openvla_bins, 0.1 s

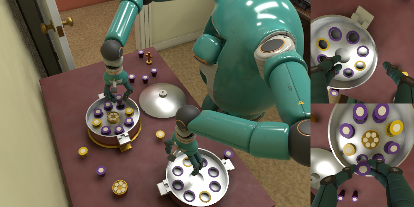R -146 -24 1049, 1 66 75, -100 5 -3, 23, tips 0 -21 145, 12 20 147, -12 20 147. L 91 194 889, 0 66 75, -77 -48 43, 98, tips 0 58 146, 12 -57 146, -12 -56 146. Base. Camera 1680, 0 -66 -75

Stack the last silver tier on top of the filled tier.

128 130 130 127 127 129 17 128 128 128 128 128 128 128 128 128 128 129 130 128 128 128 198 128 128 128 128 128 128 128 128 128 128 128 128
